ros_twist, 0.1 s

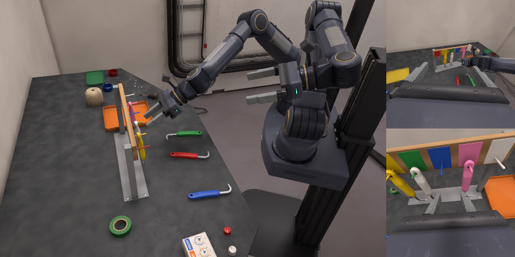R 583 273 148, 68 46 -58, 55 -84 -2, 48. L 246 347 384, 94 10 -33, 12 -99 3, 110. Camera 222 1034 764, 20 -76 -62, -96 -27 3

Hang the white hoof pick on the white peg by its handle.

right_twist: {linear: {x: -0.099, y: 0.143, z: 0.001}, angular: {x: 0.02, y: -0.04, z: 0.00}}
right_gripper: {position: 0.048}
left_twist: {linear: {x: 0.003, y: 0.005, z: -0.002}, angular: {x: 0.00, y: 0.00, z: 0.00}}
left_gripper: {position: 0.110}
